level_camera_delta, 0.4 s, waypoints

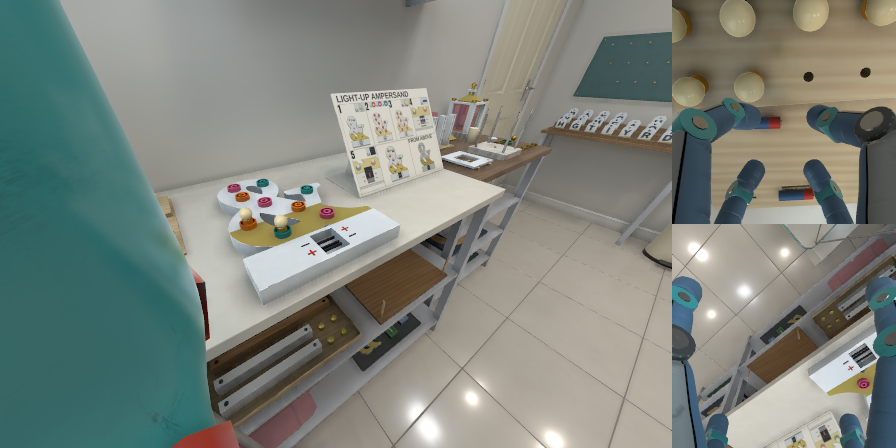R 186 -64 120, 0 100 0, -62 0 78, 126, tips 0 -73 123, 72 0 123, 0 72 123, -72 0 123. L -564 216 395, 0 100 0, 22 0 98, 45, tips 0 29 123, 30 0 123, 0 -29 123, -29 0 123. Base. Head 52 34. Camera 319, 0 57 82, 100 0 0

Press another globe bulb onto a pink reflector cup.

R500500500 L463521499500500501501t500500500i501500499m500500499r500500500 E499499
